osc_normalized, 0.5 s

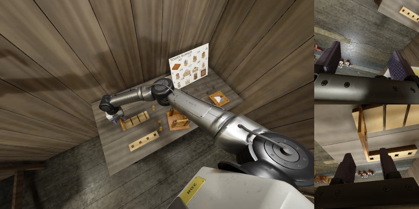R 555 3 963, -21 5 -98, -23 -97 0, 50. L 352 380 1466, 0 0 -100, 0 -100 0, 94. Base. Head -40 63. Camera 209 -41 1646, 35 -29 -89, -65 -76 0

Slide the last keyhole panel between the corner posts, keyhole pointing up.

[-0.003, 0.008, -0.228, -0.001, 0.001, 0.015, 0.50, 0.000, 0.000, 0.000, 0.000, 0.000, 0.000, -1.00, 0.000, 0.000, 0.000, 0.000, 0.000]
